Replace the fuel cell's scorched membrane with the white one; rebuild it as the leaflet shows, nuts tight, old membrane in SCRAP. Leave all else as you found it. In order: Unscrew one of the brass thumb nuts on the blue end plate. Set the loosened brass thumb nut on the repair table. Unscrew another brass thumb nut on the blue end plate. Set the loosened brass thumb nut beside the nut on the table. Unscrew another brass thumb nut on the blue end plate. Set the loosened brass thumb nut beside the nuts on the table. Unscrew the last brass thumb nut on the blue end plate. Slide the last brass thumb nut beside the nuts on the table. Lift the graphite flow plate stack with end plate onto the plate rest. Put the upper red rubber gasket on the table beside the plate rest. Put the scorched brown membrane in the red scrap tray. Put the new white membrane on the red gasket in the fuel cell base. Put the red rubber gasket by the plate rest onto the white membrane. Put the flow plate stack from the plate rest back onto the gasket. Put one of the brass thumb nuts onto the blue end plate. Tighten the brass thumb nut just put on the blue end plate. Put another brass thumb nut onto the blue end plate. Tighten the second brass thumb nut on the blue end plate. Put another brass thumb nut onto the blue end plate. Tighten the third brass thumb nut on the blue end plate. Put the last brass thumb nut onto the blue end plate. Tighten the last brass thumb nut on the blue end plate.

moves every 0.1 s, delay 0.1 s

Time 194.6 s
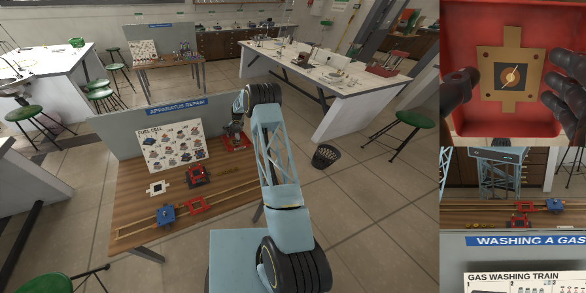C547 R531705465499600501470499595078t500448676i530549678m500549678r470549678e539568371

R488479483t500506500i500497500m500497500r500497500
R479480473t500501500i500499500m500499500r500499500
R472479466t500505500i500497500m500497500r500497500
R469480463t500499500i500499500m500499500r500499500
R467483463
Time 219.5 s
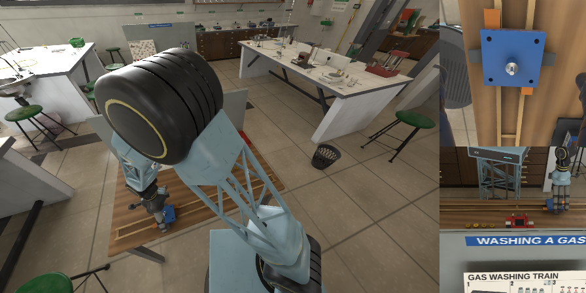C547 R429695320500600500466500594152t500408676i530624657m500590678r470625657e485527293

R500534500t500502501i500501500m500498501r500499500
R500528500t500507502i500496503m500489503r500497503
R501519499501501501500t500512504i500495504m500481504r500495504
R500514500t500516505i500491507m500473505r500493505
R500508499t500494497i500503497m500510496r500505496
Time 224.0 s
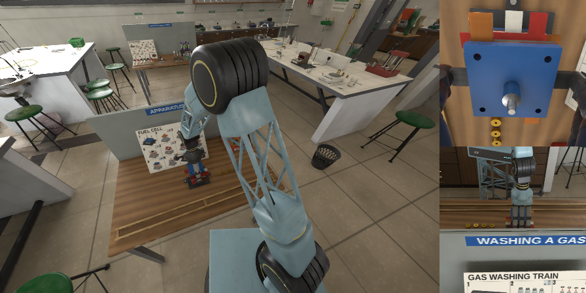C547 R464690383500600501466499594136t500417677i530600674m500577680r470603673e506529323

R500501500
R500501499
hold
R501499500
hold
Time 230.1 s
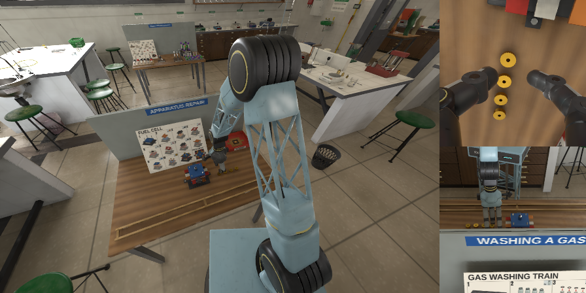C547 R500697389500600500456500590034t500470676i530617663m500528678r470625657e523530333

R501510497501499500500i500503497
R501508497500499500500i500503497
R500506498500499500500
R500504499500499500500i500505496
R500502500500499500500
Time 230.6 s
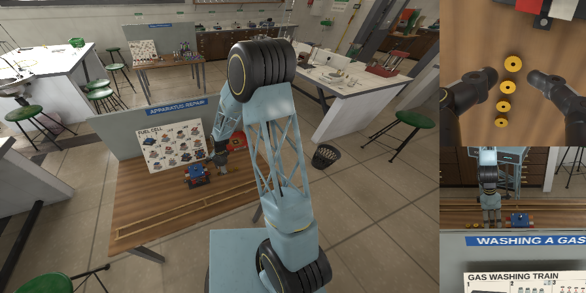C547 R501702388500600500454500589034t500470676i530620661m500528678r470625657e523532336

hold
hold
hold
R500508500
R499516500
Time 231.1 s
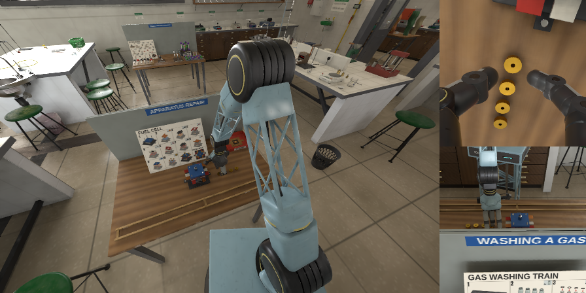C547 R501703388500600500453500588034t500470676i530625657m500528678r470625657e523532336

R499519500
R500516500
R500510500
R500506500
R500503500
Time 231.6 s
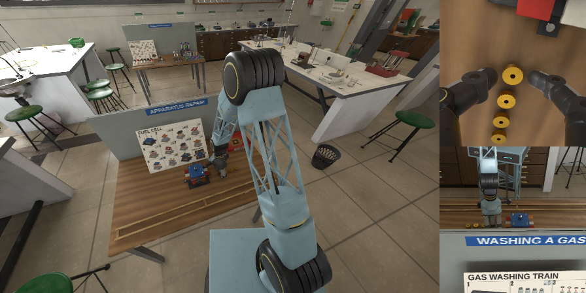C547 R501711388500600500453500588034t500470676i530625657m500528678r470625657e520537341

hold
hold
Rt500502500m500498500
Rt500506500m500495500
Rm500491500
Rt500506500m500495500
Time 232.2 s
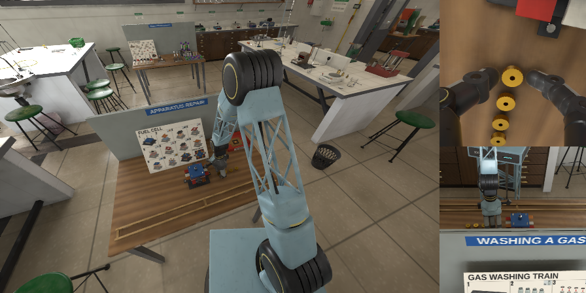C547 R501712388500600500453500588028t500473676i530625657m500525678r470625657e520538342

Rt500506500m500495500
Rt500501499m500498499
Rt500503499i500498502m500494498r500499501
Rt500506497i500494505m500489496r500495504
Rt500508497i500493506m500487495r500492506
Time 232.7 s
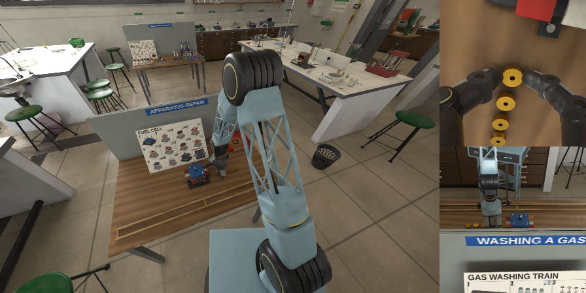C547 R501712388500600500453500588021t500476676i530624657m500521678r470625657e520538342

R500498500i500492506m500488496r500493506
R500496500i500492506r500492506
R500491500i500492506r500492506
R500487501i500492505r500492506
R498481506500499500500i500492505r500492505
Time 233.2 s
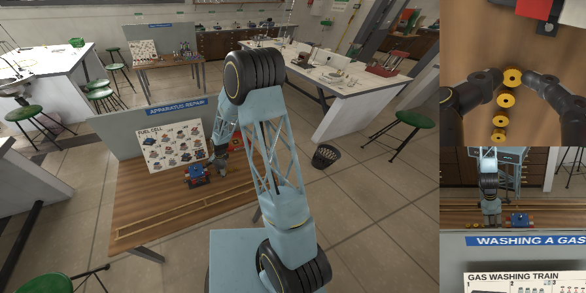C547 R501709388500600500453500588019t500477676i530613667m500520678r470612667e521537341

R494477512i500492505r500492505
R484472517500499500500i500492505r500493504
R474468518500499500500i500492505r500493504
R467468516500498500500
R463470512i500496502r500495502
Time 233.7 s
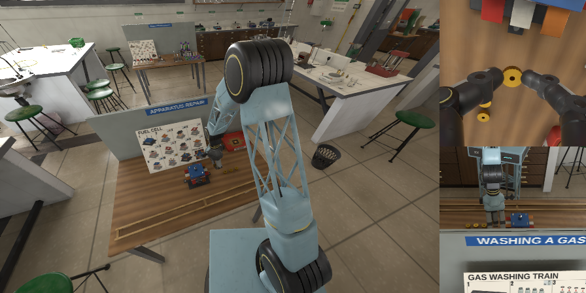C547 R493695396500600500451500587019t500477676i530601674m500520678r470602673e521532335

R460473508500499500500
R458475505500498500500r500497501
R456478501i500499500r500496502
R455481496500499500500
R455487489500499500500i500498500
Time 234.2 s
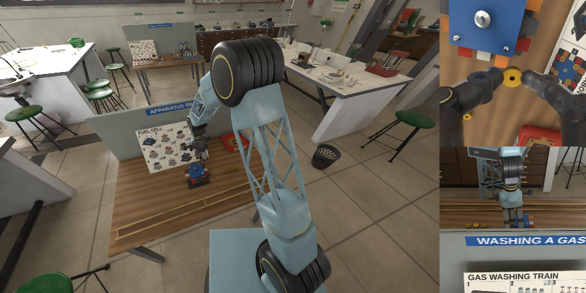C547 R473683399500600500449500586019t500477676i530597676m500520678r470597675e514530329

R457493484500498500500
R467504480
R478512479500498501500
R491515483
R499512490
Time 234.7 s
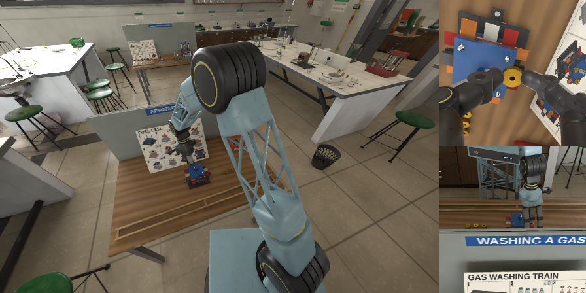C547 R453682389500600500446500584019t500477676i530595676m500520678r470594677e506531326

R502507495500499500500
hold
hold
R500499501
hold
R499503500
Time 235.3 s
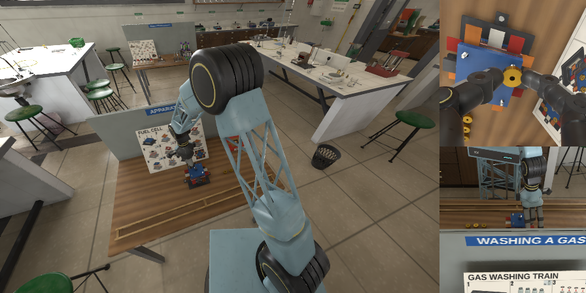C547 R453685388500600500446500584019t500477676i530595676m500520678r470594677e504532326

R499505499
R500506500
R500504500
R501504500
R500504500
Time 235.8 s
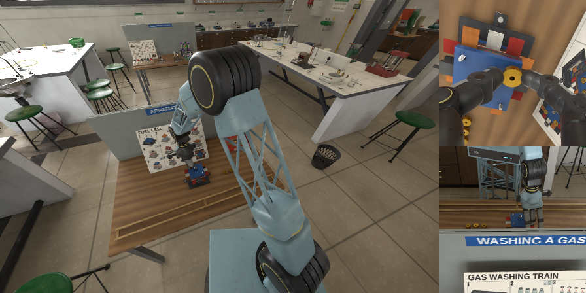C547 R453687388500600500446500584019t500477676i530595676m500520678r470594677e504533327

R500504500
R500504500
hold
hold
hold
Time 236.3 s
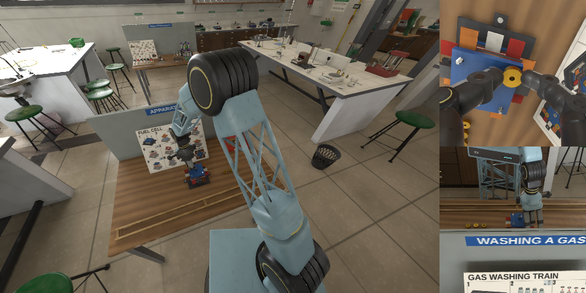C547 R453689388500600500446500584019t500477676i530595676m500520678r470594677e503534328

hold
R500500500500522501500t500512496i500501500m500483494r500502499e490500491
R500500500500543501500t500515494m500478491
R500500500500552500500r500501499
R500500500500552500500t500514495i500499501m500480492
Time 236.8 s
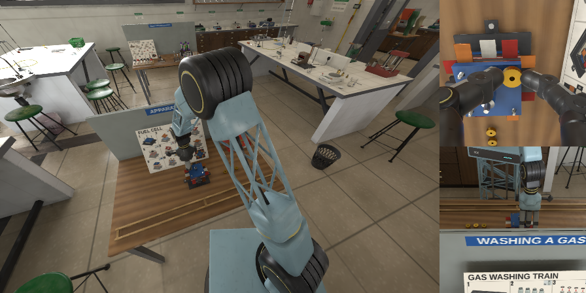C547 R453689388499600500483500599018t500478675i530596675m500519678r470596676e499534325

R500500500500552500500r500499500
R500500500500552500500i500498501
R500500500500552500500
R500500500500551500500t500512496m500481493
R500500500499551500500t500506498i500501500m500491497
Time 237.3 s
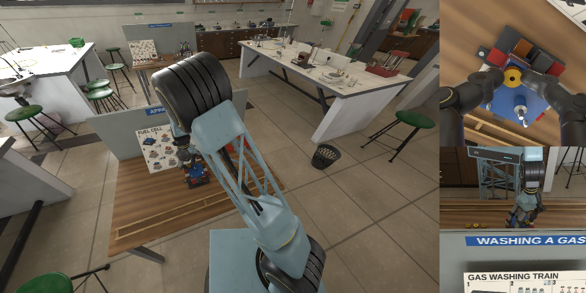C547 R454689388500600500572500570018t500478675i530594677m500519678r470595676e489535317

R500500500499551500500t500499500m500499500
R500500500500540500500m500501500
R501500500500519500500t500499500
R501501500500492500500t500499500m500500499
R501500501500468500500t500498500m500500499
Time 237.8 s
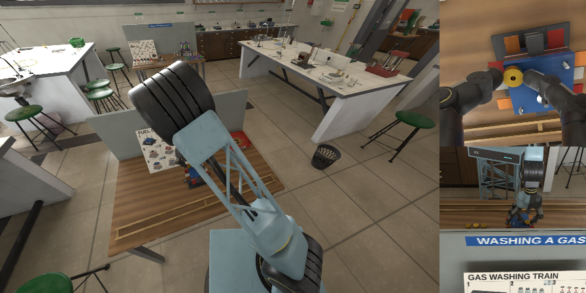C547 R454689388500600500599500514022t500476675i530596676m500522678r470595676e481537311

R501500500501453500500t500495500m500503500
R500499500501448500500m500503500
R500499500500448500500t500496500
R500500500500449499500t500499500i500509495m500502500r500510495
R500500500500449500500i500519489r500517491
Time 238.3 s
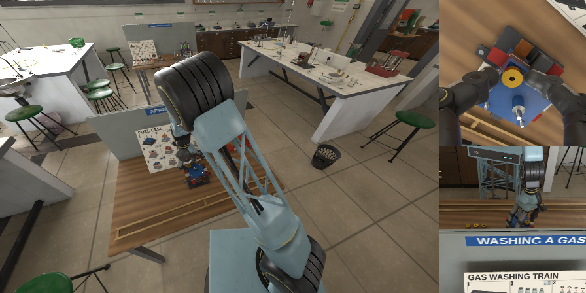C547 R454689388500600500553500585030t500471676i530596676m500525678r470595676e490535317

R500499499500449500500i500521487r500517491
R501499500500449500500t500502500i500521484m500498500r500522485
R500500500500449500500t500504500i500513489m500495500r500516488
R499500500500453500500t500504500
R500500500500471500500t500504500m500496500
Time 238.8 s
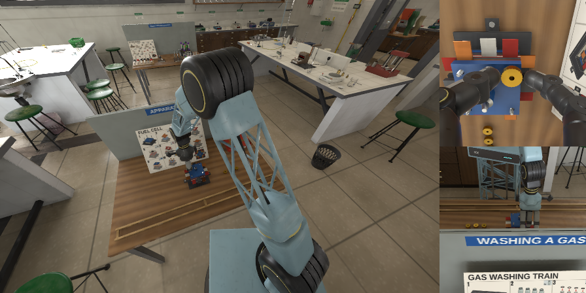C547 R453689388500600501461500592026t500473676i530623658m500523678r470623659e500534325

R500500500500494500500t500501500m500499500
R500500500500521500500t500513495i500497503m500480492r500499501
R501500500499541500500t500525489i500494505m500463481r500496504
R500500500499550501500t500531485i500493506m500456474r500492507
R501500500500552501500t500526488i500492506m500461478r500491507
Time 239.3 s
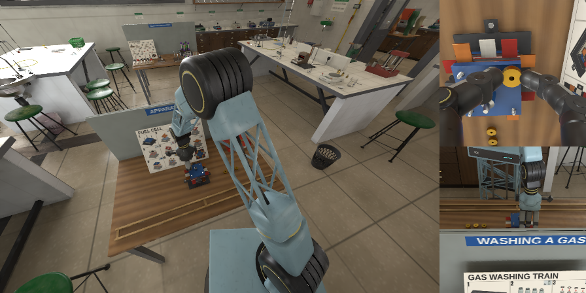C547 R454689388500600500483500599018t500477675i530621660m500518677r470621660e500534325

R501499500500552500500i500492506m500462479r500492506
R500499500500552500500t500525489i500492506m500463480r500492506
R500499500500551500500i500492505r500492505e477504482
R500499500500551500500t500523490i500492505m500465482r500493505
R500500500500551500500t500511496i500499501m500482493r500499500
